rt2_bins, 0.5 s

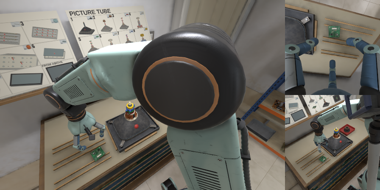R 386 221 184, -1 0 -100, 32 95 0, 76, tips 0 -46 147, 39 23 147, -40 23 146. Base. Camera 47 165 662, 63 -40 -67, -54 -84 0

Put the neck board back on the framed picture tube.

0 127 135 57 128 127 128 119 128 128 128 128 128 128 128 128 128 128 128 128
